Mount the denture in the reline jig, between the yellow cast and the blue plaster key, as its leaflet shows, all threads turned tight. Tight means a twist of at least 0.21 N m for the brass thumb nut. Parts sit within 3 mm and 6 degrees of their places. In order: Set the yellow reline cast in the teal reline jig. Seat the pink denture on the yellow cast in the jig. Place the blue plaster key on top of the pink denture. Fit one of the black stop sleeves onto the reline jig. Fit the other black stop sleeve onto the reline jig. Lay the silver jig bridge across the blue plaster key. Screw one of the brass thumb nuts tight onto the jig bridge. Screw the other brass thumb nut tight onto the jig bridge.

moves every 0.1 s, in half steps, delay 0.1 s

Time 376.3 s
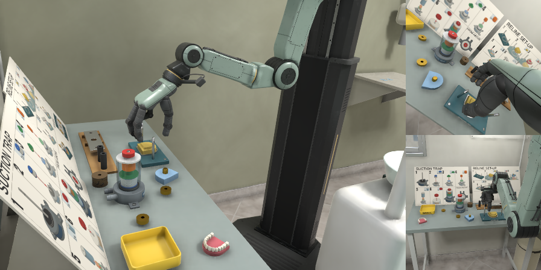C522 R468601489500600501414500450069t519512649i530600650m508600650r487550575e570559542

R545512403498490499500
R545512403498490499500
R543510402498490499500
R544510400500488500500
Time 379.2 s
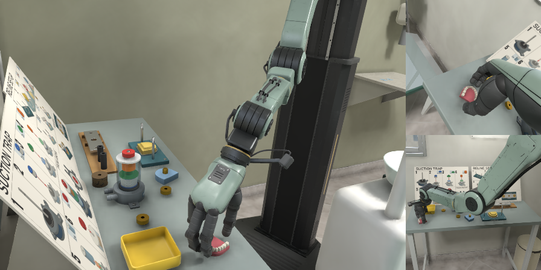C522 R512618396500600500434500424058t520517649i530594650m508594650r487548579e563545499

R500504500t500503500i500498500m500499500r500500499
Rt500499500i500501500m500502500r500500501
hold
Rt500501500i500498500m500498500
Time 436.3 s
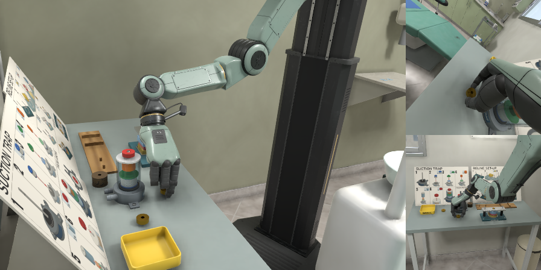C522 R482621447500600500536500407014t520532648i521578650m508552590r487548580e537544518

Rt500501500i500498500r500500499
Rt500505499i500495498m500500498r500500498
R500502500t501509498i501491497m500499496r500500496
R500500500t500510498i501490497
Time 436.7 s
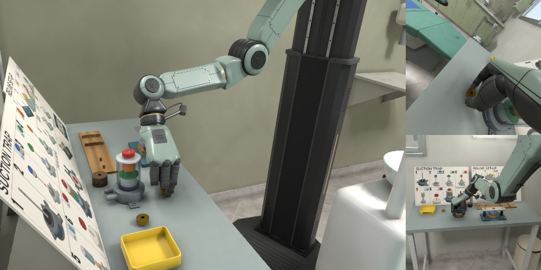C522 R482620447500600500536500407013t520532649i521576650m508552589r487548579e537544518

R500486500t500510498m500500496r500500496
R500470500m500500496r500500497
R500450500m500500496r500500497
R499434502500502500500t501510498m500500496r500500497
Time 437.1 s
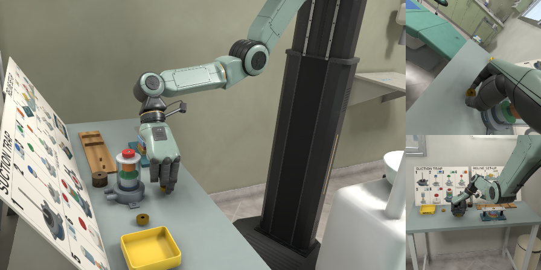C522 R482617447500600500536500407011t520533649i521576650m508552584r487548575e538544519

R496420510500504500500
R492418523500506500500m500500496r500501497
R481436552501508498500
R471462579501508498500m500501497r500501497
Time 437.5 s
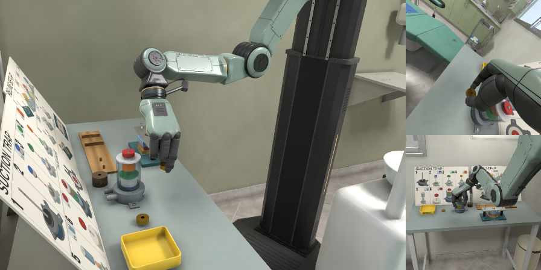C522 R481601450499600500533500406011t520534649i521576650m508552580r487549571e540546521

R464482593499508497500
R462490597499510497500m500501498r500501498
R464492598501510498500
R465494596502508501500
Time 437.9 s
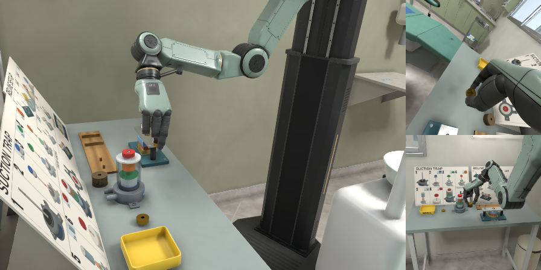C522 R474595469500600499526499404011t520534649i521576650m508553577r487550568e540548530

R465494596502508501500m500501499r500502499
R464494598503510499500
R462494597501510498500
R463494595501510498500
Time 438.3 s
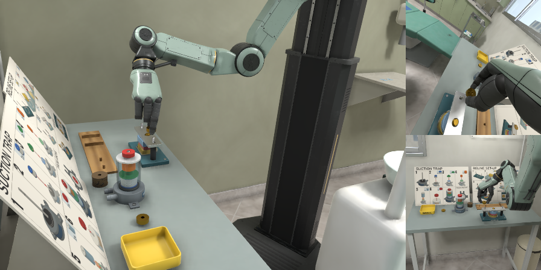C522 R466594490500600499519500402012t520534649i521576650m508554576r487552567e538549538

R467494590502508501500
R470496581502508501500
R476500568502508501500
R481508552503506499500
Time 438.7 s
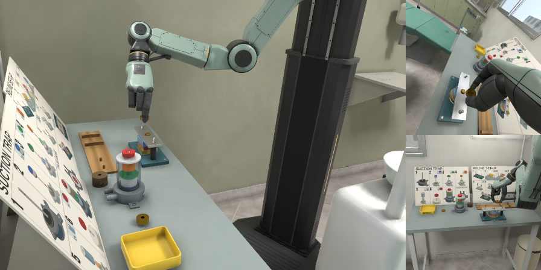C522 R458593510500600499513499401012t520534649i521576650m508554575r487552567e534547545

R488518530503504499500
R494524513502504501500
R500516504
R502504501
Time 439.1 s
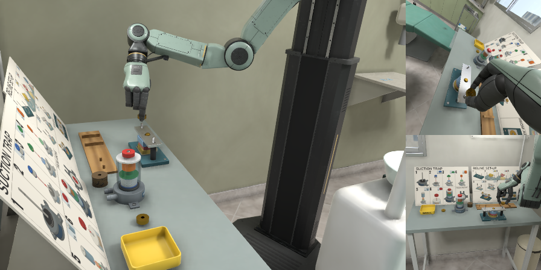C522 R455596518500600500509500400012t520534649i521576650m508554575r487552567e533547548

R500498500500500500500
R500500500
hold
hold
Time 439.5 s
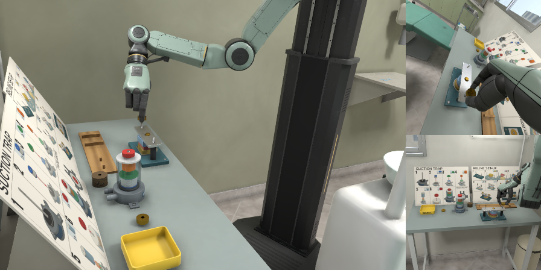C522 R455597518500600500508500400012t520534649i521576650m508554575r487552567e533547548

R502502497
R502506494503500499500
R500510496
R500508500
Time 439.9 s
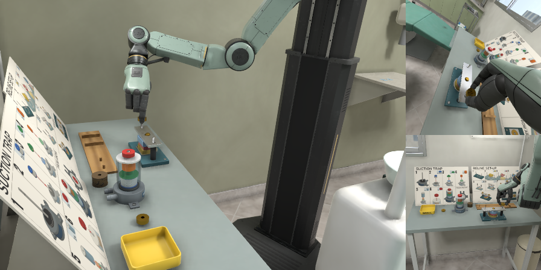C522 R456598517500600501508501400012t520534649i521576650m508554575r487552567e533547548

R500508500
R500508500
R500510500
R500510500
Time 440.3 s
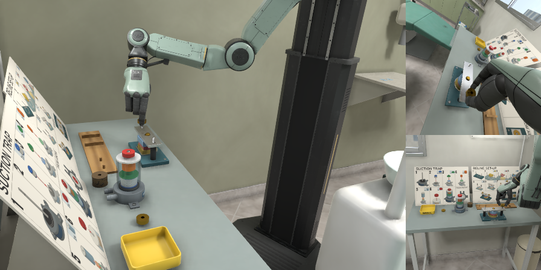C522 R455599517500600501508501400012t520534649i521576650m508554575r487552567e533547548

R500508500
R500506500500504500500
R500504500500528500500
R500502500499554502500
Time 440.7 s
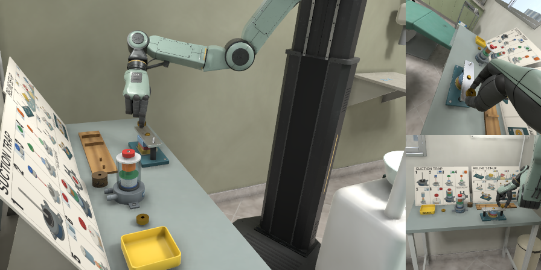C522 R455602517500600501507501400012t520533649i521575650m508554575r487552567e534547548

R500502500499570502500
R500502500500574500500
R500502500500572500500
R500502500500562500500t502510497
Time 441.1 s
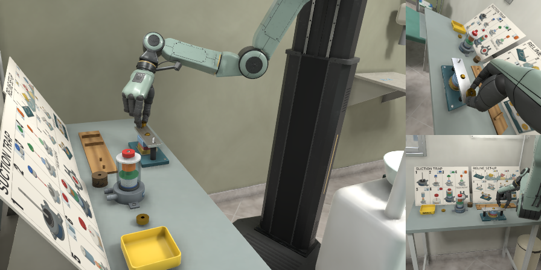C522 R455602517501600501461501408012t519533649i521576650m508554575r487552567e547554548

R500502500499536502500
R500502500501514503500
hold
hold
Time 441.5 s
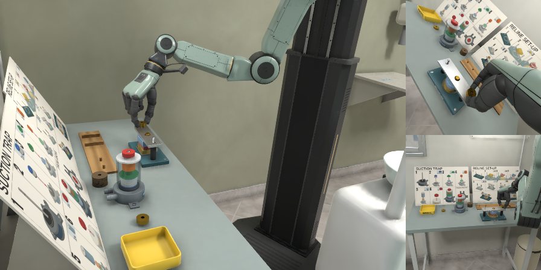C522 R455602517501600500435501424012t519534648i521576650m508554575r487552567e556557547

R504504509t502508498i501493498
R509504520t500503500i500498500
R506504525500500500500t499498500i500499500
R503506525i500497499
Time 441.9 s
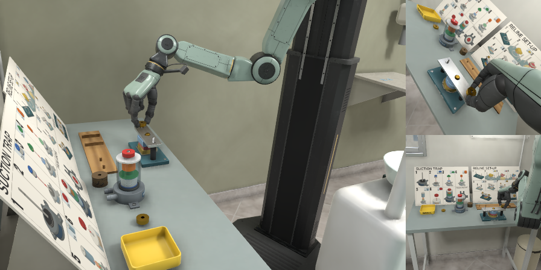C522 R456602519500600500435500424011t521537647i520580651m508554575r487552567e557557548

R503506525t499495501
R503504525t500497500i501493498
R508504524t500496500i501493498
R514502523t500493500i500498498m500499504r500498503
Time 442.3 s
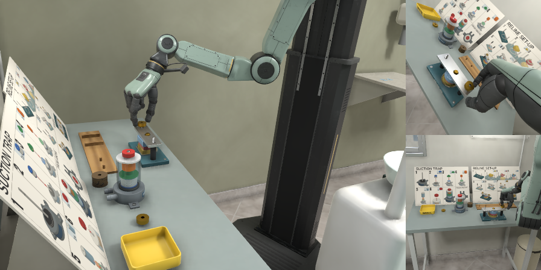C522 R455602524500600500435500424019t519532648i519586651m508554575r487552567e557557549

R522500521t500492501i500502499m500499507r500497507
R528500515t500495500m500500507r500497508
R534500503i500501499m500500507r500498508
R539500487i501498499m500500507r500499506
